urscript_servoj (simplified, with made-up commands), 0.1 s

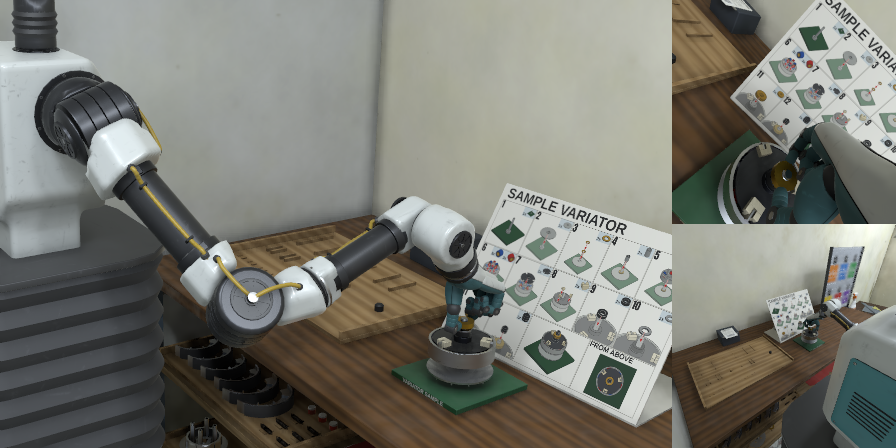R joints 20 41 92 50 -73 -12, 524 -439 100, 2 1 -100, 97 24 3, 16, tips 16 25 107, 17 68 108, 7 44 66, -10 40 59, -21 40 53. Torso joints 398. Base. Camera -521 -1460 761, 57 76 -32, 81 -59 4
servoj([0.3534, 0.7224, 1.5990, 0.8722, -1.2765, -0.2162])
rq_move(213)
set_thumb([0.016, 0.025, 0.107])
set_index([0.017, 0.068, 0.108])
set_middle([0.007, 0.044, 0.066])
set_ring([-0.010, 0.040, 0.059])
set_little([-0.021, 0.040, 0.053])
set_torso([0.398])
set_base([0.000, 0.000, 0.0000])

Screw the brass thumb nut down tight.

servoj([0.3131, 0.6135, 1.6888, 0.4784, -1.3135, 0.2398])
rq_move(253)
set_thumb([0.018, 0.033, 0.103])
set_index([0.018, 0.058, 0.104])
set_middle([0.007, 0.044, 0.063])
set_ring([-0.010, 0.041, 0.058])
set_little([-0.021, 0.041, 0.052])
set_base([0.000, 0.000, -0.0001])
